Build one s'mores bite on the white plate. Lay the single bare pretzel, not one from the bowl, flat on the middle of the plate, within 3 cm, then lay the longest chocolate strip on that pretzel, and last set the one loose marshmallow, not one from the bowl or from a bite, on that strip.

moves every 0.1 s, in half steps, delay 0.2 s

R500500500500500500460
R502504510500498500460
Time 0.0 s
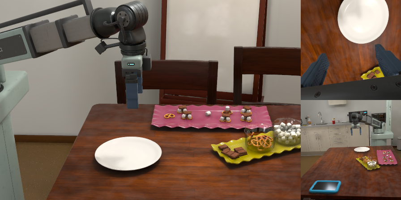C523 R487625537500600500509500600094e467575550

R507510523500496500460
R514518542500494500500
R519526559500492500460
R525534576500490500460
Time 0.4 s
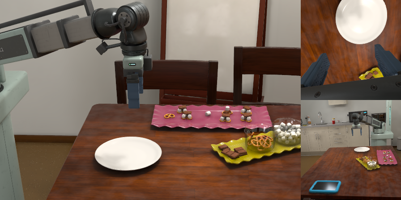C523 R489627542500600500506500600082e468577554

R531542591500488500466
R533546599500488500500
R533546599502486500500
R533546601502486500500
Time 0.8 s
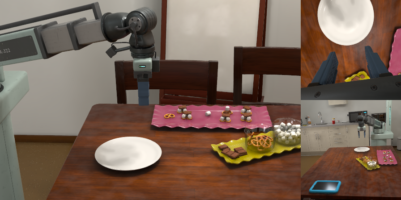C523 R495637561500600499497501600042e473584569

R533544601500486500500
R533544601500486500500
R533546601502486500500
R533546601502486498500
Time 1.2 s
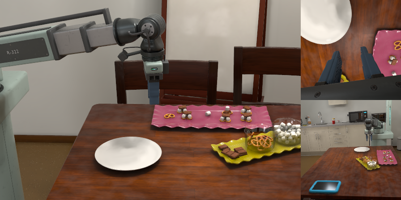C523 R502646582499600499487500599039e478592587

R533544601502486500500
R532542597500486500500
R531544591500488500500
R526542578502490500500
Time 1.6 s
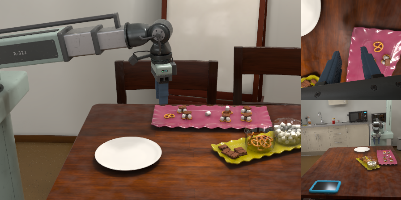C523 R508654600500600500479500598039e484600604

R523540567502490500500
R518534551502492500500
R512528536500494500500
R507520523500496500500
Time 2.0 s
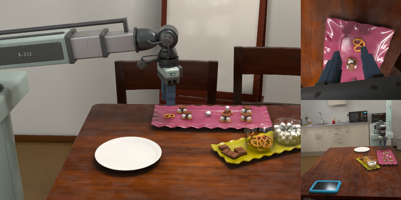C523 R513663615500600500472500596039e488607616

hold
hold
hold
R498508502
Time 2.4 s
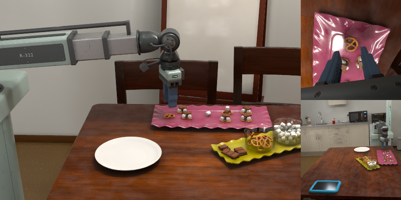C523 R514665617500600500470500595039e489609619

R498518502500502500500
R497528503500504500500
R498534502
R497534503500504500500
R498530502
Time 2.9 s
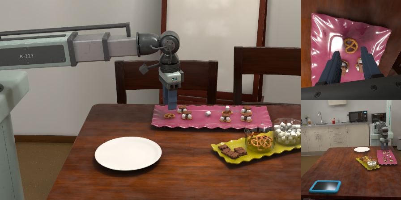C523 R513669617500600500472500596039e488613619

R498526500
R500522500
R500514500
R500510500
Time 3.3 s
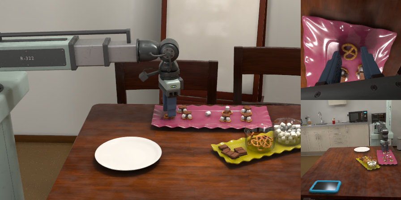C523 R513675618500600500473500596039e488618619

R500506500
hold
R500502500500500500497
hold
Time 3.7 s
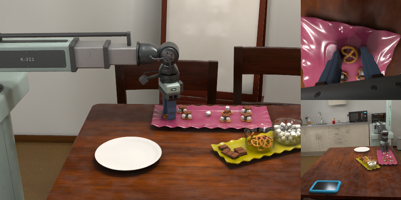C523 R513676618500600500473500596039e488619619

hold
hold
hold
R500500500500500500497
hold
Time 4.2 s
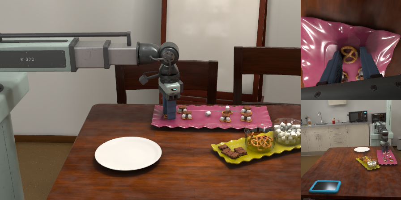C523 R513677618500600500473500596034e488619619

R500500500500500498497
hold
R500500500500500500497
hold
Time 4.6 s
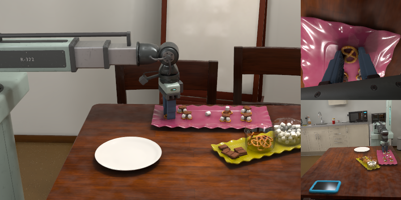C523 R513677618500600500473500596031e488619619

hold
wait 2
R500488500
R500474498500502500500
R496454493500504500500
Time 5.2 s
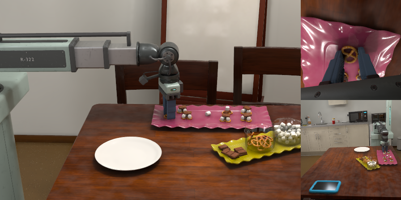C523 R513676618500600500473500596030e488618619

R492444481500506500500
R477446454500512500500
R465460428500516500500
R455478408500518500500
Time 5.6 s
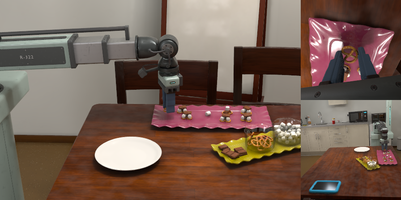C523 R512667615500600500476500597030e486610615

R451492398500520500500
R448500395500520500500
R448500397498520500500
R448500395498520500500
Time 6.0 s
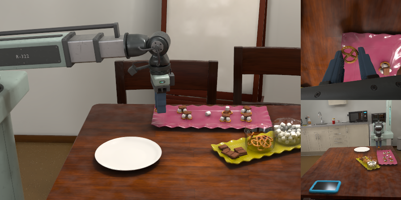C523 R502663596500600501490499599030e477608598

R448500395498520500500
R448500395500520500500
R451502398500520500500
R453506402498520500500
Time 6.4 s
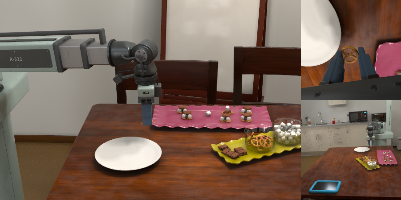C523 R492663575500600500504500600030e467608581

R458514413498518500500
R467532434498516502500
R478548456500512502500
R489554478500508500500
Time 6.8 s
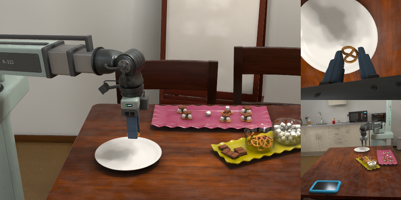C523 R482665556500600500517500598030e460610566

R496548493
R500536498
R500524500
R500510500
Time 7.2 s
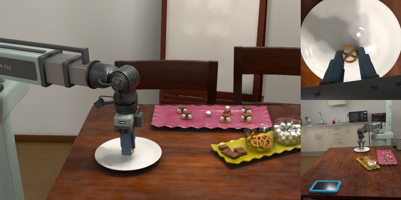C523 R480675551500600501522499597030e458618563

hold
hold
R500500500500500500511
hold
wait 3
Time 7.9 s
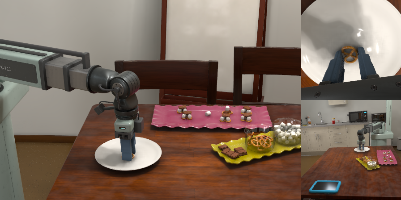C523 R480677551500600500522500598030e458620564

hold
hold
hold
R500484500
R502466500500498500500
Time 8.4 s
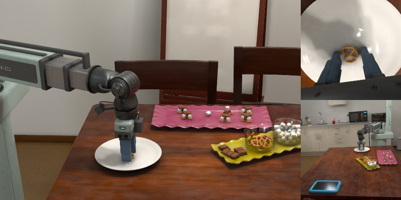C523 R480677551500600500522500598041e458620564

R514446499499490496500
R534438496498482490514
R562448494497472486500
R584464491498466484500
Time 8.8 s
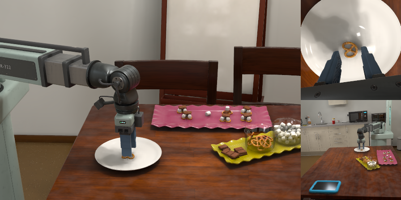C523 R482669551502600500518500598041e460612563

R601482492500464484500
R605492493500464482500
R605500493502464481500
R605500493504464481500
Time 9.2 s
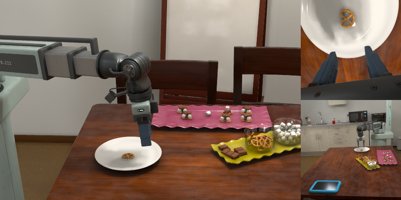C523 R502663549514599501491500600055e472608560

R603500493504464483500
R605498493504462483500
R601498494506464482500
R601498494508464482500
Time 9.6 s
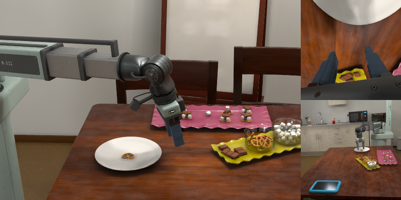C523 R524663548525596509466500594055e487609554

R600500496509464484500
R595500495509466486500
R585504497510470488500
R567510497508474490500
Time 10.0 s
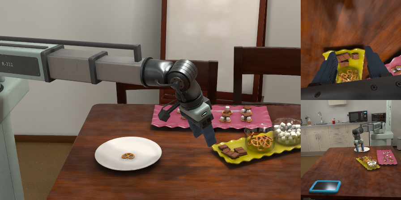C523 R544663547532592523443500582055e504611546

R545522500506478490500
R521528501505484493500
R506520501
hold
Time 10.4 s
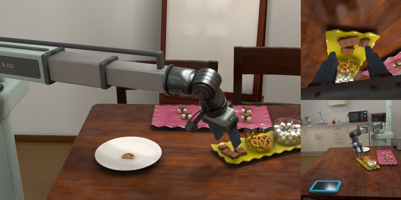C523 R554665547533589531431500573055e513616540

R500500500
hold
hold
R502506502
R503514505
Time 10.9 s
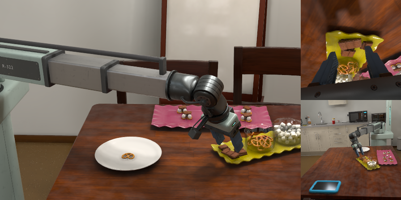C523 R555667547533588533430500571055e513617540

R503518505
R503520505
R503520503
R503518503
